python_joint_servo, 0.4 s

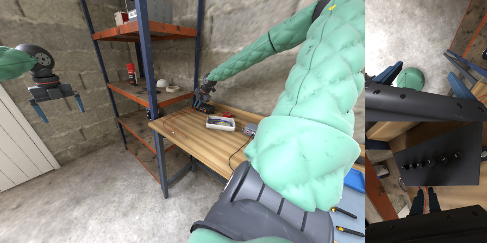R joints 9 132 -39 109 132 -32 81, 560 -785 49, 42 -4 -91, -90 8 -42, 13. L joints 106 14 -88 83 104 -97 70, 793 -119 159, 0 0 -100, 0 -100 0, 110. Torso joints 456. Camera 117 -76 391, 55 -67 -50, -77 -63 0
right.servo_j([0.148, 2.300, -0.685, 1.899, 2.297, -0.557, 1.415])
right.gripper.move(0.013)
left.servo_j([1.848, 0.247, -1.543, 1.453, 1.823, -1.691, 1.226])
left.gripper.move(0.110)
torso.move(0.456)

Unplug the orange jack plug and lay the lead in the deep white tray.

right.servo_j([0.125, 2.276, -0.675, 1.889, 2.285, -0.537, 1.424])
